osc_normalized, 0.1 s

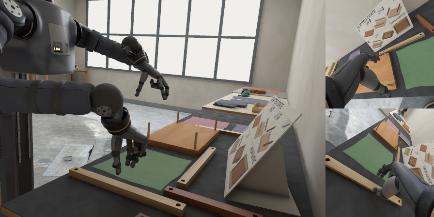R 513 -300 877, -1 0 -100, 27 96 0, 39, tips 15 20 124, 24 74 126, 7 74 125, -10 40 66, -21 39 59. L 488 66 1025, 0 0 -100, -100 0 0, 96, tips 15 12 123, 24 -105 124, 6 -106 125, -9 -40 67, -22 -39 60. Base. Camera 708 -881 1160, -17 97 -19, 98 19 8

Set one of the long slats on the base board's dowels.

[0.001, 0.002, -0.023, 0.000, 0.000, 0.000, 0.17, 0.000, 0.000, 0.000, 0.000, 0.000, 0.000, 0.000, 0.000, 0.000, 0.000, 0.000, 0.000, 0.000, 0.000, 0.000, 0.000, 0.000, 0.000, 0.000, 0.000, 0.000, -1.00, 0.000, 0.000, 0.000, 0.000, 0.000, 0.000, 0.000, 0.000, 0.000, 0.000, 0.000, 0.000, 0.000, 0.000, 0.000, 0.000, 0.000, 0.000]
